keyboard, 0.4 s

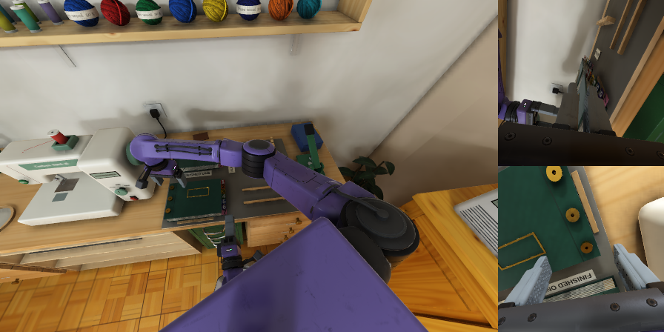R -308 577 341, 0 100 0, -100 0 8, 88. L -69 598 198, -13 0 99, 10 99 1, 13. Base. Head -31 54. Camera 1425, 0 81 59, 100 0 0

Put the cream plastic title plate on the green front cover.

R> d37 w22 q17
